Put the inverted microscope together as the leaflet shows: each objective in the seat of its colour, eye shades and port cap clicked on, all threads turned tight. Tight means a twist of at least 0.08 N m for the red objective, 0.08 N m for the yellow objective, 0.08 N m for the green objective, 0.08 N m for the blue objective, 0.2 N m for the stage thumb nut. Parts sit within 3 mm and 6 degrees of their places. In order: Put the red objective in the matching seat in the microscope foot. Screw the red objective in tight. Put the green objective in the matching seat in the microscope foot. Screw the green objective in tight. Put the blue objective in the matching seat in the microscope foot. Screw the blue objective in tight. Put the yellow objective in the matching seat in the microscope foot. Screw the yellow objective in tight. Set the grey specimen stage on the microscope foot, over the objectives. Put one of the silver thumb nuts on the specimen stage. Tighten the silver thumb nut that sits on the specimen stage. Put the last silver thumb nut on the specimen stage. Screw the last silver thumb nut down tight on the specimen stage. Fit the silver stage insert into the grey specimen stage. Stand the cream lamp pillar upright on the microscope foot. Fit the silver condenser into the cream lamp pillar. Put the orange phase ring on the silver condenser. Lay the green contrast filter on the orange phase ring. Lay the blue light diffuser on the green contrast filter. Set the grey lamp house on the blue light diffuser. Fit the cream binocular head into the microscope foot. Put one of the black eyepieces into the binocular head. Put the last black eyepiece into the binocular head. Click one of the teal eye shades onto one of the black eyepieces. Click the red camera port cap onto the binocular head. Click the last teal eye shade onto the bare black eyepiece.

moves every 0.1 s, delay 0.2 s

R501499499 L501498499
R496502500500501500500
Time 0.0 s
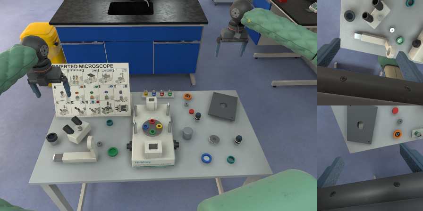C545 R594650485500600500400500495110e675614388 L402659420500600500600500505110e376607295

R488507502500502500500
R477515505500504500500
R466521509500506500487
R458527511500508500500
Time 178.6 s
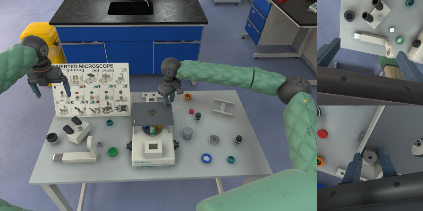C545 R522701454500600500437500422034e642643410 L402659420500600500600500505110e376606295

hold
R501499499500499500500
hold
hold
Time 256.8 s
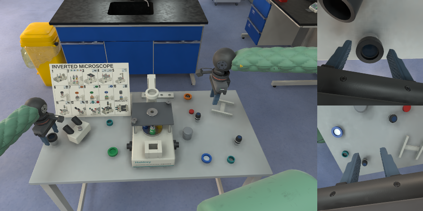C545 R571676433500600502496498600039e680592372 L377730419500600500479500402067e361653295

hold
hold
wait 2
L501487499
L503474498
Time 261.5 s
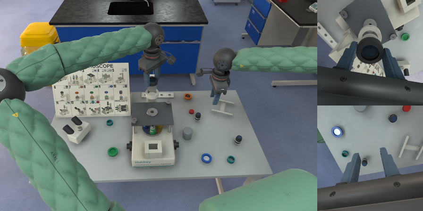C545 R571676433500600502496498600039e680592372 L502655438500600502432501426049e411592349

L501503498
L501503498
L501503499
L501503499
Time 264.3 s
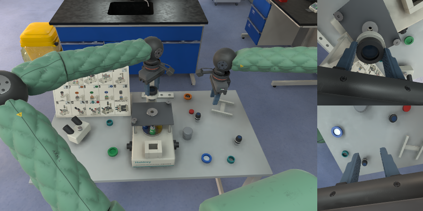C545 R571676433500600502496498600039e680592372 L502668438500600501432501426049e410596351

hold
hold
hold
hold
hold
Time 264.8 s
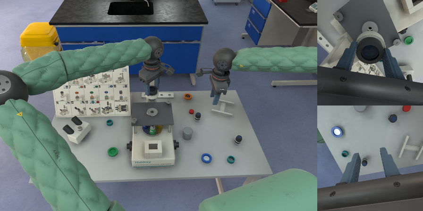C545 R571676433500600502496498600039e680592372 L502668438500600501432501426049e410595351

hold
R499502507500501500500 L501498499500500500512
R497507518500502500503 L501497499
R494513530500504500500 L500490499
R491517539500506500505e474515526 L498482499
R489520546500508500500e468516529 L490480497501499500500
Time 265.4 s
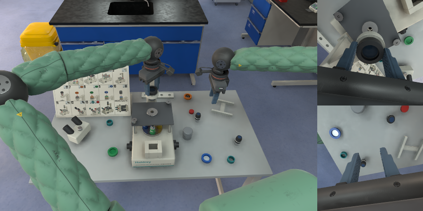C545 R571678438500600501498499600042e676594376 L502667438500600501432501426060e410595351

R489522550500509500508e465519530 L479483494
R488524552500510500500e464524531 L462490491500498500500
R488524551501511500508e463526530 L450498488499497500500
R488526552501513500500e461528531 L441504487499496500500
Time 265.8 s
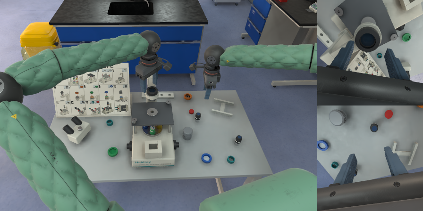C545 R567687458500600500510500600055e664600387 L496660437500600502433501426061e404595345

R489527552501513500506e460531530 L439508486500495500500
R490528551501512501500e459534529 L440510487500495500500
R490530549501511501500 L442511487499495501500
R491532547501511500500 L442512487499496501500
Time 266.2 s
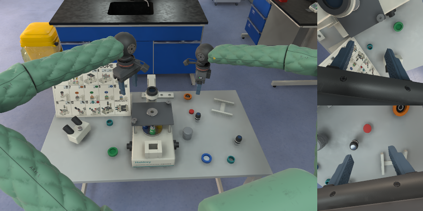C545 R562699481500600500527500596069e650610397 L470663433501600501438501422061e389605331

R492536544501510500500 L442513487500496501500
R493536535501508500500 L447515488500496500500e478529480
R495534526501506500500 L455515490500497500500
R497528515501504500500 L468513492
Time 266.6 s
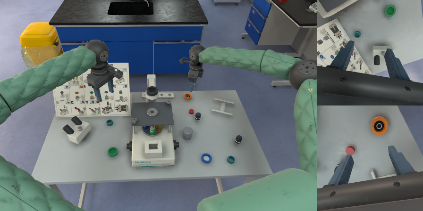C545 R558713500500600500542500591069e637625406 L445669429500600501443500418061e377616319

R500520507 L482510494500499501500
R502510502501501500500 L493505497
L499501498
hold
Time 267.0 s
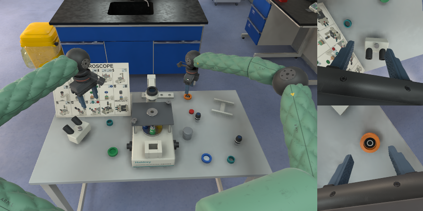C545 R557724506500600500546500589069e633632409 L433675427500600500445501417061e373621314

hold
hold
hold
R501507498
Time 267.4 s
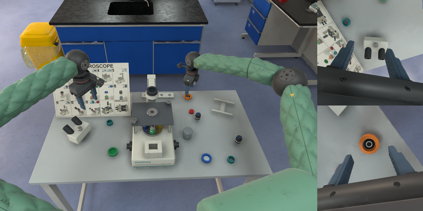C545 R557725506500600500546500589069e632632409 L433676426500600500445500417061e373622313

R501516498500500501500
R501523498e495532509
R501523499e495532508
R501523498
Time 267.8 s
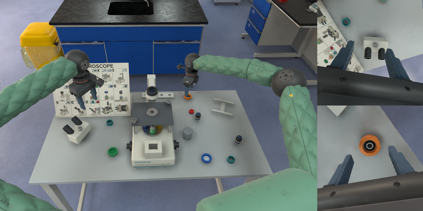C545 R557729506500600500546500589069e633636410 L433676426500600500445500417061e373622314

R501517499
R501508498
R501501499
hold
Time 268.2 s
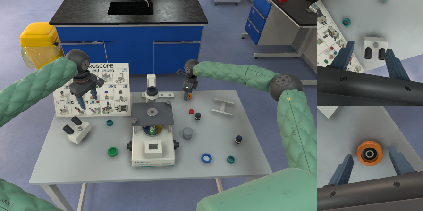C545 R557738506500600500546500589069e633642412 L433676427500600500445500417061e373622313

R501498499500500500469
hold
hold
L501498499
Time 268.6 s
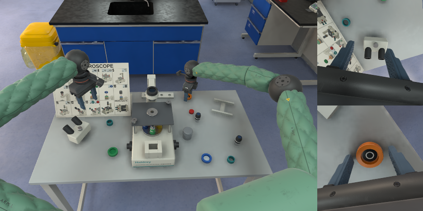C545 R557739506500600500546500589057e633642412 L433675426500600500445500417061e373622314

hold
hold
R500487498
R499475496500499500500
R494460490500498500500
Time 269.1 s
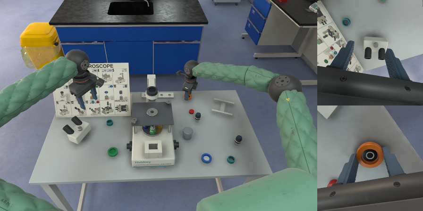C545 R557738506500600500546500589048e633641411 L433676427500600500445500417061e373622314

R489453482500496500500
R483447475500495500500
R479447469500494500500e492473493
R476448466500492500500e491473492
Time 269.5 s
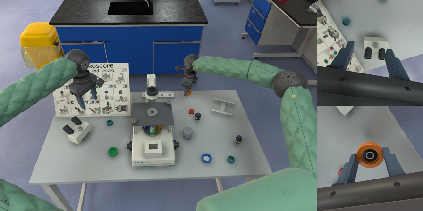C545 R553722501500600501542500591048e636630408 L433675426500600500445500417061e373622313

R474449465500491500500e490476492
R474452464499491500500e489479493
R473452462500491500500e488479493
R473452461500491500500e487479492
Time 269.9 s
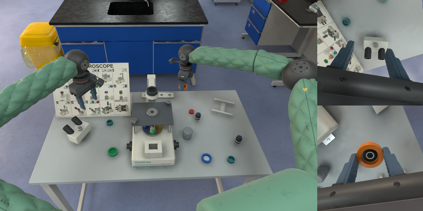C545 R542701488500600501532499595048e635616403 L433676426500600500445500417061e373622314

R473453461500490500500e485481492
R471453460500490500500e483481492
R472456460500491500500e483483493
R470456459500491500500e481483492
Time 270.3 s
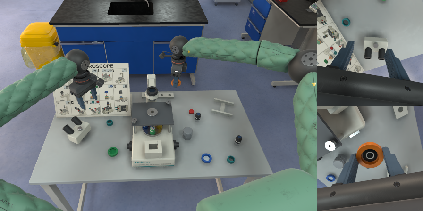C545 R528679470500600502517498599048e632604398 L433675426500600500445500417061e373622314

R471458458499491500500e479484492
R469459457499492500500e477485492
R469461456500493500500e476485492
R471473459500494500500e476489494
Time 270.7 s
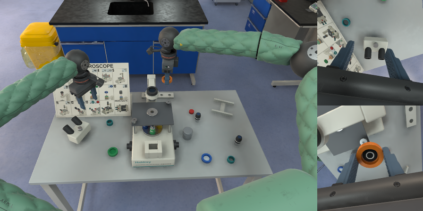C545 R516664455500600501505499600048e627594393 L433676427500600500445500417061e373621314

R475482464500496501500e478493496
R483498475500497501500
R492508487
R498509495
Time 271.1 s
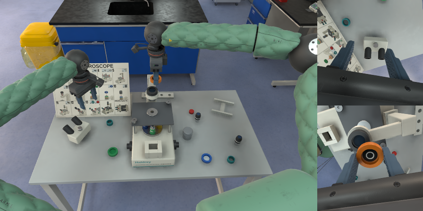C545 R503654440500600502498498600048e621588389 L432675426500600500445500417061e374621314

hold
hold
R501498498500500500500
hold
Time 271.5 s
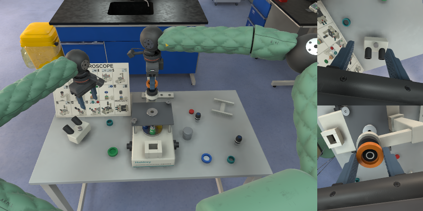C545 R502657438499600502497498600048e620589390 L433676427500600500445500417061e374621314

hold
R502500499
R502501499
R502502498
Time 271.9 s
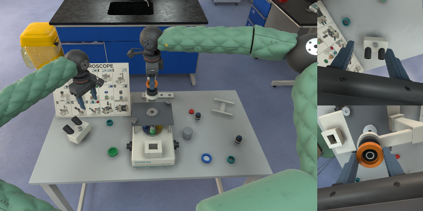C545 R502657438500600502497498600048e620589390 L432675426500600500445500417061e374621314

R501503498
R501504498
R502504498
R502503498
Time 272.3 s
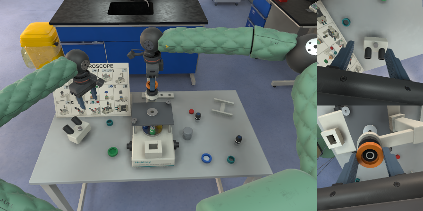C545 R502659438500600502497498600048e620590390 L433675427500600500445500417061e374621314

R502503499
R501503499
R501503499
R501503499
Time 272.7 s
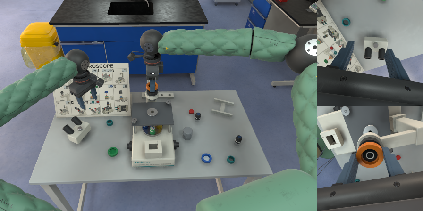C545 R502661438500600502497498600048e621591391 L433675427500600500445500417061e374621314

R501503499
R501503499
R501502500
R501501501
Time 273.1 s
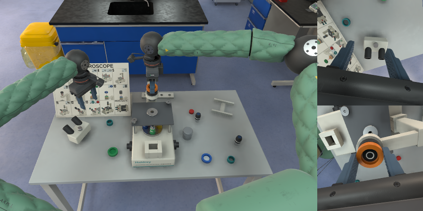C545 R502663438500600502497498600048e620591391 L433676427500600500445500417061e374621314

R501501500
hold
hold
R502500500500500500513 L496491499500499500500
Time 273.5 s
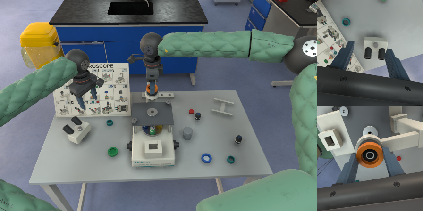C545 R502664438500600501497499600048e620592392 L433675426500600500445500417061e374621314

R502499500 L490482498500498500500
R501490499 L482471498500496500500
R500477497 L477465497500494500500
R494471492501499500500e486493495 L476464496500494500500
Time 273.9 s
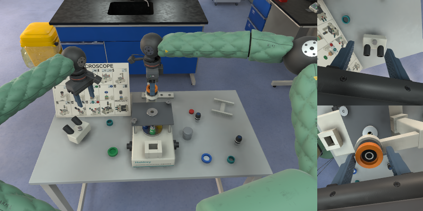C545 R502663438500600501497499600061e620592392 L428669427500600500447500415061e373620312

R486474486500498500500 L477469496500494500500
R473491478500497500500 L481481498
R465511473500497500503 L488493499499498501500
R461529471500496500500e459513506 L495499500499499501500
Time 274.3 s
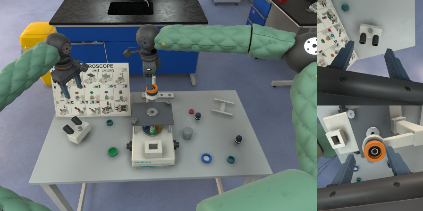C545 R496654433500600502494498600061e615588389 L418658426501600501454501411061e373619308

R462537471500495500505e458516507
R465542472500494500500e459520508
R468544473500494500500e460524509 L502497498
R469547474499494501500e461527510
